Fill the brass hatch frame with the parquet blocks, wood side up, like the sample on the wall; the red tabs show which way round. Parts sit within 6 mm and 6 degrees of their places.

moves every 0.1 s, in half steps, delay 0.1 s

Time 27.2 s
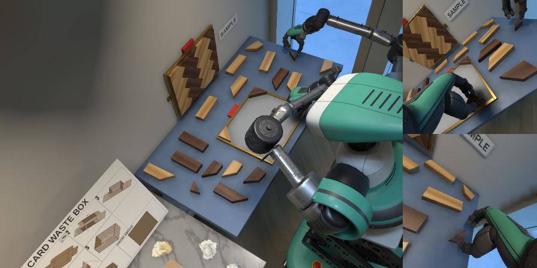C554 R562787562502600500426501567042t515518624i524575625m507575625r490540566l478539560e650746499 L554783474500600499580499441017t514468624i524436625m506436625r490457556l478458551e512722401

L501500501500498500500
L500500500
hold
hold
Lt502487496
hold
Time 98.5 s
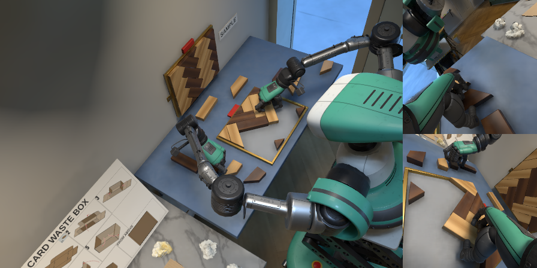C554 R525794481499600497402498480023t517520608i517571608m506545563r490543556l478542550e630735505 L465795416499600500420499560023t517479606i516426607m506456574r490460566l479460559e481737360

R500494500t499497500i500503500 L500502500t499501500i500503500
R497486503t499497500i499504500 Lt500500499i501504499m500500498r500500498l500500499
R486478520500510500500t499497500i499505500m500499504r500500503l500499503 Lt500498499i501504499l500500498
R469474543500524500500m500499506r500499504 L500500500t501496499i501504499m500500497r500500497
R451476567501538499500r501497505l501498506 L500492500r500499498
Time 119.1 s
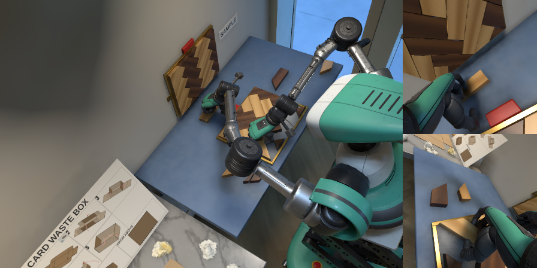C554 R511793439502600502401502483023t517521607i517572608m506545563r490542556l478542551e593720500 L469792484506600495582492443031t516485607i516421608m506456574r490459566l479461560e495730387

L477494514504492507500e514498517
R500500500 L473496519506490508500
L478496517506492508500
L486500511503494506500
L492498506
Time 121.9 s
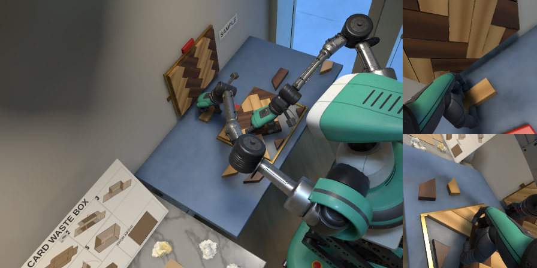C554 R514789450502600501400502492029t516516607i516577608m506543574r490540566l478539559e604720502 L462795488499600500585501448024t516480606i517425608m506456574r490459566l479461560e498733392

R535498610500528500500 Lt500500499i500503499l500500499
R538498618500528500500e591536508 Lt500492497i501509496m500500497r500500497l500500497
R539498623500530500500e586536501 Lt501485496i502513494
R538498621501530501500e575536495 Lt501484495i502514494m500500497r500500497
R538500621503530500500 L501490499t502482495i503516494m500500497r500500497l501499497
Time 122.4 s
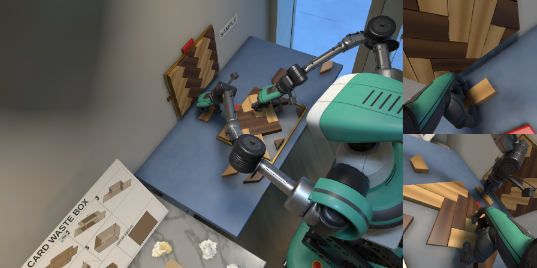C554 R524788478502600500401502517029t516516607i516577608m506543574r490540566l478539560e626729505 L462795488499600500585501448023t516480606i517428607m506456572r490460564l479461558e497733392

R538498621500530500500 L501480499m500500497
R541500621500532500500 L500466500m500500497r500500497
R539502620501530501500 L503458500500502500500t501482493m500500497r500500497l500500498
R538506613503528500500 L516458496500512500500
R532510599501524499500 L528466491500526500500m500500497r500499497l500500498e484470470
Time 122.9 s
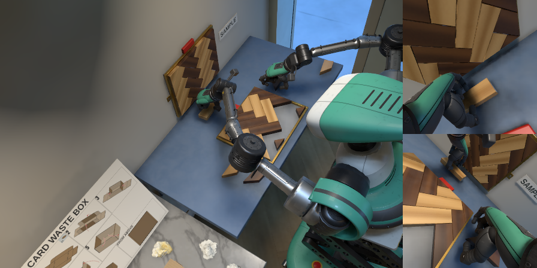C554 R535789510501600499410501543029t516516607i516577608m506543574r490540566l478539560e642739502 L462789488499600500585501448022t517479607i517428608m506456568r490460560l479460554e498731391

R523510573501518499500 L544476487500542500500e477470458
R516510549500514500500 L556484485500554500500i502517492m500500497l500499498
R509504528501508501500 L568488482500562500500m500499498r499499499
R504502513 L573498480499566499500
L575500481499570499500e474512461
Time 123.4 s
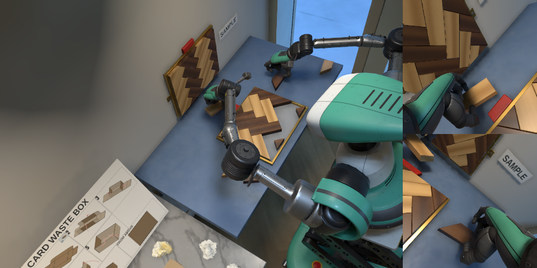C554 R541792528501600499417501556029t516516607i516577608m506543574r490540566l478539560e645741501 L475784485498600500558501419022t517479607i517428608m506456564r490459557l479459552e491725380

R500500500 L573500482500570497500i503517493m500500499r500499499l500499499e479516468
L573498482500570497500
L575498481500570500500
L575500481500570500500
L575500481499570499500
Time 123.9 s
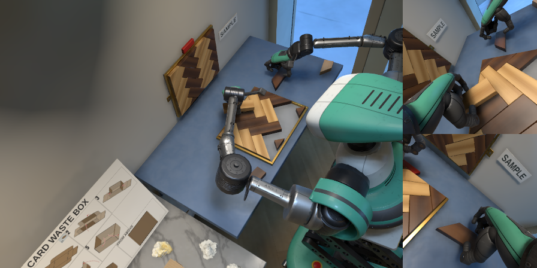C554 R541792529501600500417501557029t516516607i516577608m506543574r490540566l478539560e645742501 L494784480498600500499500400022t517479607i517428608m506455563r490457556l478458551e486730372

L575500481499570499500e499532510
L575500481499570499500e504528518
L575500481499568499500e509528525
L575502481499568499500e513528532
L573504482499570499500e517524539
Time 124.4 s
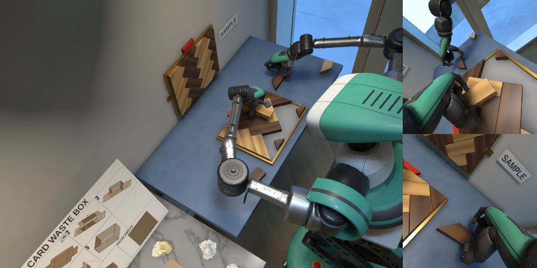C554 R541792529501600500417501556029t516516607i516577608m506543574r490540566l478539560e645741501 L514784476498600500440499420022t517479607i517428608m506455563r490457556l478458551e486738375

L573504482499570499500e522522544
L569506484499564499500e524518544
L559508485500556500500
L545510488500542500500
L531510491499530499500
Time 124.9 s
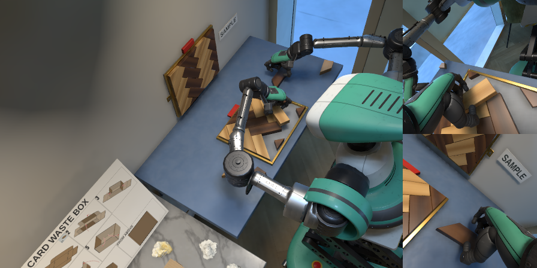C554 R541792529501600500417501556029t516516607i516577608m506543574r490540566l478539560e645742501 L532786471499600500405499468022t517479607i517428608m506455563r490457556l478458551e491743386

L518506496499516499500
L508502497499508501500
hold
L500500500500500500500
L500500500
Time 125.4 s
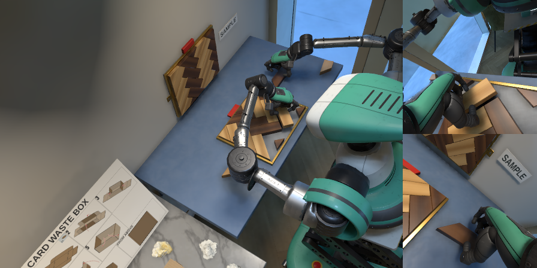C554 R541792529501600500417501556029t516516607i516577608m506543574r490540566l478539560e645742501 L536787470499600500402499483022t517479607i517428608m506455563r490457556l478458551e494745389

hold
hold
R506506497500502500500 L499506504497500497500
R508514497 L499514510496500496500
R507520499 L500520508494500497500
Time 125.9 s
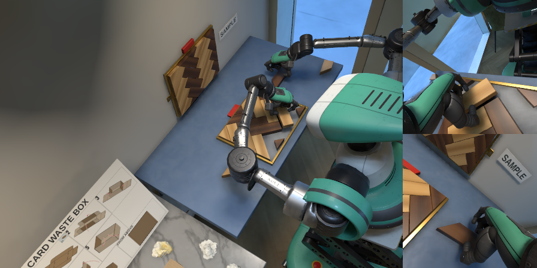C554 R542793528501600500418501557029t516516607i516577608m506543574r490540566l478539560e646742501 L536788471501600499402500482022t517479607i517428608m506455563r490457556l478458551e495746390

R504520499 L500520503
R501516499 L499518499500500500500
R500510500 L499512499
L499506501
hold
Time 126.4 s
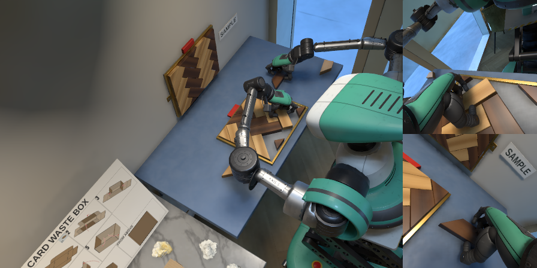C554 R542797528501600500418501557029t516516607i516577608m506543574r490540566l478539560e646743501 L536793471501600497402501483022t517479607i517428608m506455563r490457556l478458551e495748391

L499500501
L499500501
L499500501
hold
hold
Rt500504499i500495500 Lt500491497i502509497
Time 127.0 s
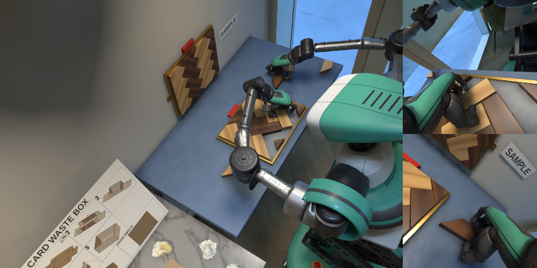C554 R542797528501600500418501557029t516516607i516577608m506543574r490540566l478539560e646743501 L536793472501600497402501483022t517479607i517428608m506455563r490457556l478458551e496749391

R499502499t501509499 Lt499500500i500501500
Rt501506499i501495500 Lt500501500i500499500
Rt500501500i500498500 Lt499502500i499498500
Rt500503499i501494498m500500499r500500499l500500499 L500492500t500503500i500497500
Rt501510497i502488495m500500497r500500497l501500497 L499482496500502500500t498504501i499496500e499486499
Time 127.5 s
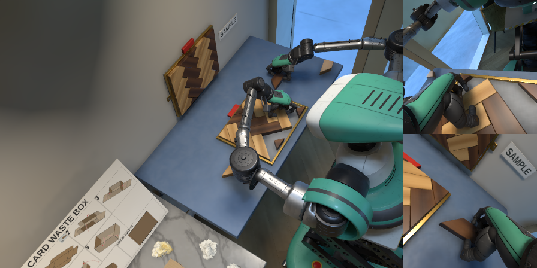C554 R542797528501600500418501557023t516520607i517574608m506543574r490540566l478539560e646743501 L536793472501600497402501482024t517480607i517427608m506455563r490457556l478458551e496749391

Rt501515495i503484493 L490474479500508500500t499504500i499496499m500501503r500501502l500501502e490482487
R501498499m500500497r500500497l501501497 L480472458500518500500t500502500m500501506r500501504l500501503e480486475
R501488499t501517495i502483494m500500497r500500497l501501497 L468478430500528500500r500503505l501502506e469494458
R500478500m500500497 L458484411501536501500m500500506r500501506l500501503e463500444
R500464500m500500497r500500497l500500498 L451490396501542501500m500500506e461502434
